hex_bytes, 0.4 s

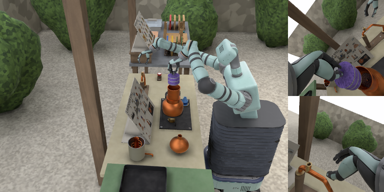R -29 922 1792, -21 89 -39, -97 -15 17, 35, tips 13 15 104, 18 64 105, 4 63 105. L 170 802 1422, 0 100 -1, 100 0 -6, 6, tips 12 -27 104, 18 -46 106, 3 -46 105. Base. Camera 1922, -1 57 82, 100 2 0

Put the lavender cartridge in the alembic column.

8008008008008008008F38008008008008008008008008008CD83793A7EB808857FFF800800800800800800800800800800800800
